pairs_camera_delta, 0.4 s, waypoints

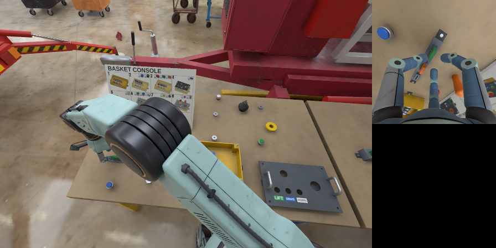R -319 121 682, 0 57 82, 9 -82 57, 32, tips 0 -24 146, 21 12 147, -21 12 146. Base. Camera 701, 0 -57 -82

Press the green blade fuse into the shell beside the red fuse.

position x=+0 y=+17 z=+26 rotation rx=+0.0 ry=+0.2 rz=+0.4 thumb thumb_x=+0 thumb_y=+0 thumb_z=+0 index index_x=+1 index_y=+0 index_z=+0 middle middle_x=+0 middle_y=+0 middle_z=+0 | base forward=+0 left=+0 turn_left=+0.0
